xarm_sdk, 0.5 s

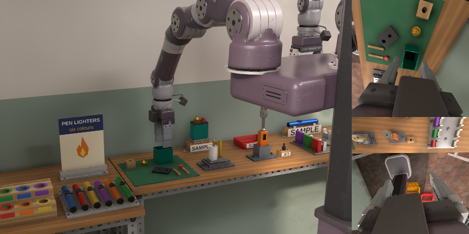R 294 -252 1126, 0 0 -100, 0 -100 0, 94. L 560 137 882, 0 0 -100, 99 -12 0, 54. Base. Camera -730 900 1408, 81 -51 -28, -54 -84 0
right.set_servo_cartesian([293.5, -251.6, 1125.9, -180.0, 0.1, 0.0])
right.set_gripper_position(850)
left.set_servo_cartesian([560.4, 137.0, 882.2, 179.8, 0.1, 83.3])
left.set_gripper_position(493)
base.move(0.0, 0.0, 0.0)

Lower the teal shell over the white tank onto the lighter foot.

right.set_servo_cartesian([293.6, -251.6, 1125.9, -180.0, 0.2, 0.0])
left.set_servo_cartesian([560.2, 137.7, 849.7, 179.8, 0.1, 83.3])
